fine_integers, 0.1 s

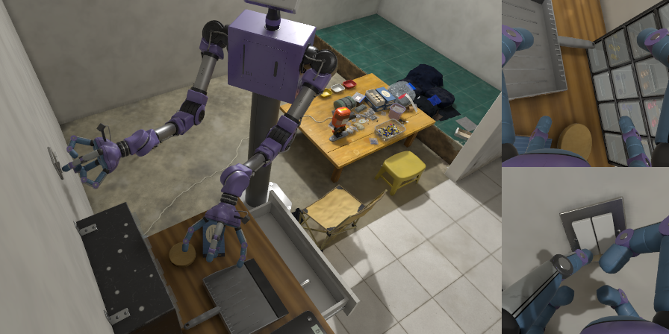R 913 -389 462, 86 -49 11, -17 -48 -86, 13, tips 0 1 178, 34 0 132, 0 34 132, -34 0 132. L 922 165 298, 86 10 -51, 49 18 86, 171, tips 0 95 179, 95 0 179, 0 -95 179, -95 0 179. Camera 1441 464 1443, -62 -22 -75, -39 92 5
91277,-38939,46204,-13276,13240,-20140,1341,0,127,17771,3428,-3,13231,17,3428,13238,-3444,9,13180,92201,16497,29807,13925,17619,9072,17082,0,9511,17893,9527,-1,17883,0,-9531,17882,-9526,0,17883

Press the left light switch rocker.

88697,-37737,45941,-13300,13239,-20108,1495,0,-27,17859,3430,-7,13232,8,3357,13252,-3448,0,13226,91773,13010,29202,14214,18340,7177,17137,0,9510,17871,9551,0,17922,0,-9554,17921,-9551,0,17922
